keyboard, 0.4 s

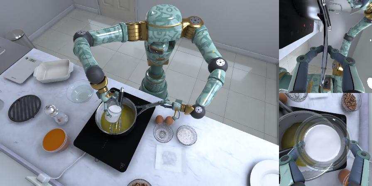R -117 571 266, 32 81 -49, -37 -37 -85, 57, tips 0 -37 96, 0 31 97. L 94 630 333, -94 12 32, -14 -99 -3, 1, tips 0 6 97, 0 -6 97. Camera 800, -1 85 53, 100 1 0

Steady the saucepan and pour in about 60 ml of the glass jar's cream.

R> f1 s2 x15 L> x1
